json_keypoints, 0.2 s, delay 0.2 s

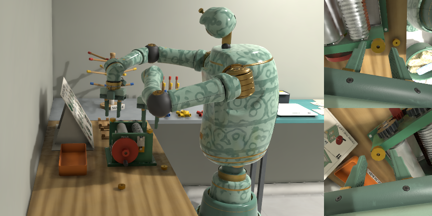R 540 -134 178, 1 0 -100, -96 29 -1, 43. L 380 23 177, 0 0 -100, -96 29 -1, 43. Base. Camera 503 1817 708, -9 -97 -25, -100 8 5
{"right": {"points": [539.7, -133.5, 298.1, 570.5, -142.9, 178.3, 510.1, -124.7, 178.0]}, "left": {"points": [379.0, 23.9, 297.1, 349.4, 32.4, 176.9, 409.9, 14.3, 177.3]}, "base": [0.0, 0.0, 0.000]}

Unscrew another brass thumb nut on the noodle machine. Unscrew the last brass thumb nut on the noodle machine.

{"right": {"points": [538.6, -134.6, 276.5, 570.0, -143.2, 156.8, 509.6, -125.0, 156.2]}, "left": {"points": [379.2, 24.4, 275.6, 349.6, 32.8, 155.4, 410.2, 14.7, 155.8]}}
